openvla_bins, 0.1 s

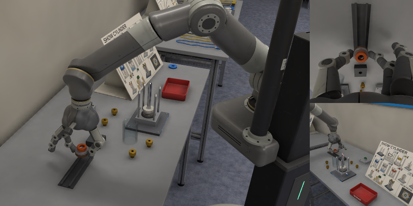R -244 154 1206, -10 85 52, -95 -23 21, 40, tips 0 -34 176, 30 94 176, 0 29 178, -30 105 172. Base. Camera 824, 6 -86 -51

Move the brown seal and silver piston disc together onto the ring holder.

128 133 131 128 127 127 42 128 128 128 128 128 128 128 128 128 128 128 128 128 128 128
